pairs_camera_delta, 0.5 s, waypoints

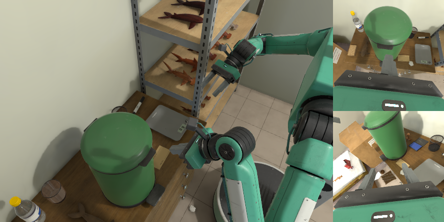R 175 -90 989, -67 74 5, -50 -51 70, 70. L 25 114 717, -65 17 74, 53 -60 60, 0. Camera 1079, 0 -64 -77

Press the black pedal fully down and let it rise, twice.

R: position x=-72 y=+137 z=+97 rotation rx=+12.7 ry=+5.5 rz=-4.8 | L: position x=-13 y=+136 z=+152 rotation rx=-0.9 ry=+7.3 rz=-6.7
